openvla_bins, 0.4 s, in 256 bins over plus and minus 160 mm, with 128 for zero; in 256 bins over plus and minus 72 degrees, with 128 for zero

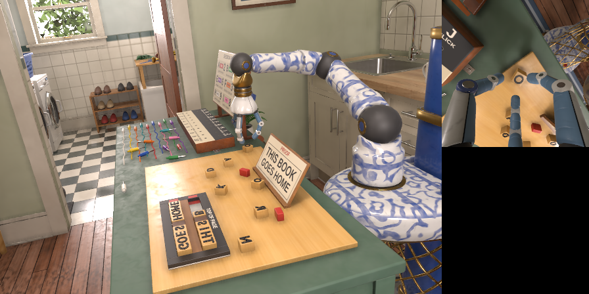R 86 -38 1255, 8 92 39, 58 28 -77, 46, tips 0 -31 147, 27 16 146, -27 16 147. Base. Camera 480, -11 -93 -35

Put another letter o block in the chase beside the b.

129 128 130 128 128 128 83 128 128 128 128 128 128 128 128 128 128 128 128
